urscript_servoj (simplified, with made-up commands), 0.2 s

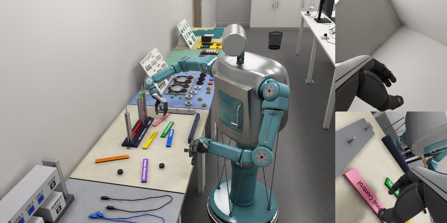R joints -17 77 9 83 121 -86 -145, 321 -486 53, 29 19 -94, -51 86 2, 24, tips 15 20 124, 15 74 125, 7 44 74. L joints 35 21 -57 99 94 98 -101, 542 236 221, 70 70 -17, -13 -12 -98, 32, tips 14 -23 125, 21 -70 125, 4 -70 125. Torso joints 265. Base. Camera 1105 1110 1005, -41 -78 -47, -87 49 -6
right: servoj([-0.2974, 1.3462, 0.1559, 1.4503, 2.1083, -1.5002, -2.5268])
right: rq_move(193)
right: set_thumb([0.015, 0.020, 0.124])
right: set_index([0.015, 0.074, 0.125])
right: set_middle([0.007, 0.044, 0.074])
left: servoj([0.6073, 0.3612, -0.9998, 1.7356, 1.6452, 1.7040, -1.7691])
left: rq_move(170)
left: set_thumb([0.014, -0.023, 0.125])
left: set_index([0.021, -0.070, 0.125])
left: set_middle([0.004, -0.070, 0.125])
set_torso([0.265])
set_base([0.000, 0.000, 0.0000])

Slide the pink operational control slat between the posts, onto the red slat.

right: servoj([-0.2945, 1.3461, 0.1524, 1.4510, 2.1060, -1.4987, -2.5235])
right: set_index([0.015, 0.073, 0.125])
left: set_middle([0.005, -0.070, 0.125])
set_base([0.000, 0.000, 0.0004])
